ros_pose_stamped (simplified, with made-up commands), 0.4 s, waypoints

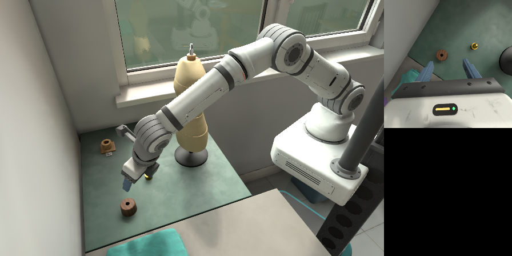R 319 684 152, 37 12 -92, 33 -94 1, 73. Base. Camera -158 886 721, 59 -53 -61, -66 -75 0
pose: {position: {x: 0.3190, y: 0.6843, z: 0.1517}, orientation: {x: -0.966, y: -0.164, z: -0.199, w: 0.031}}
gripper: {position: 0.0731}
base: {forward: 0.0000, left: 0.0000, turn_left: 0.000}

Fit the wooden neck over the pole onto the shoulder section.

pose: {position: {x: 0.3235, y: 0.7140, z: 0.0779}, orientation: {x: -0.964, y: -0.201, z: -0.173, w: 0.036}}
base: {forward: -0.0002, left: 0.0000, turn_left: 0.000}
